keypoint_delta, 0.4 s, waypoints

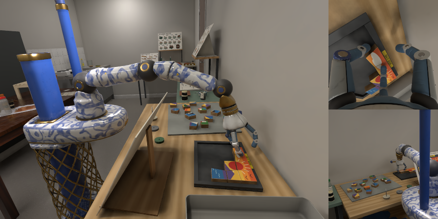R 291 406 596, 31 92 -23, 38 -34 -86, 68, tips 0 -42 147, 35 20 146, -37 23 146. Base. Camera 448, -2 35 94, 100 6 0

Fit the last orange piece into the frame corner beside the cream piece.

R498481505497502505502499498t500499500i501501500m500499500 B500500500
